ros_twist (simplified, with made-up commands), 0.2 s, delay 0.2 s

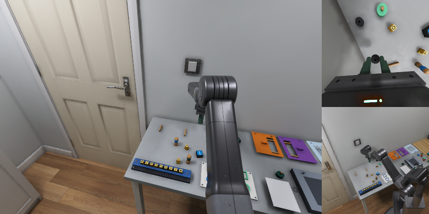R 609 426 881, 0 0 -100, -96 -28 0, 26. Base. Camera -104 65 1507, 58 58 -57, 71 -71 0

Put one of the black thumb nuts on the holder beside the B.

twist: {linear: {x: -0.266, y: 0.048, z: 0.020}, angular: {x: 0.01, y: -0.01, z: 1.51}}
gripper: {position: 0.000}
cmd_vel: {linear: {x: 0.000, y: 0.000}, angular: {z: 0.00}}
